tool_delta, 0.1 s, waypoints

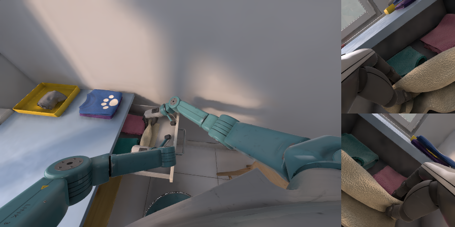R -133 626 369, -34 93 -11, -94 -33 7, 6, tips 14 30 126, 21 50 125, 4 51 127. L -153 625 202, -21 96 19, 97 23 -11, 5, tips 16 -31 126, 20 -52 126, 5 -51 127. Base. Head -20 54. Camera 1246, 0 81 58, 100 0 0

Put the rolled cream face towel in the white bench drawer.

R500502501493501499494t502519495i500491497m500491495 L500499501504500501495t500482495i500512496m500508496 B500500500 E503498
